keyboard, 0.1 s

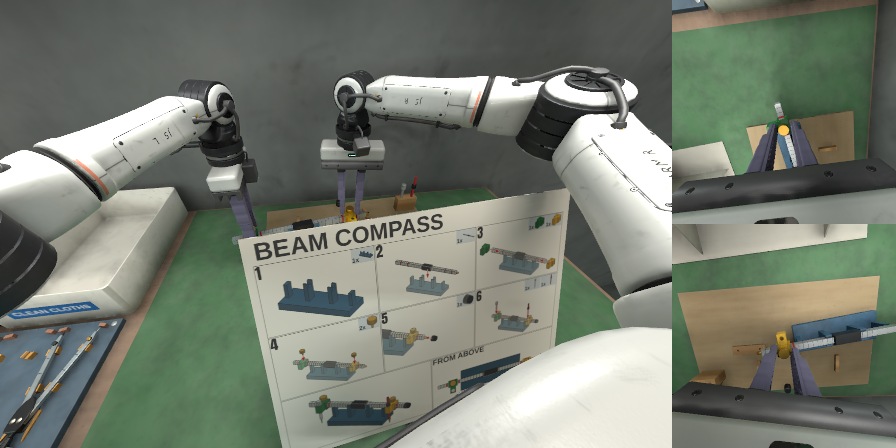R 34 359 463, 0 100 0, -100 0 3, 26. L -196 358 389, 1 100 -1, -17 1 99, 26. Base. Head -25 42. Camera 462, 0 67 75, 100 0 0

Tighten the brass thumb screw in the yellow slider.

-
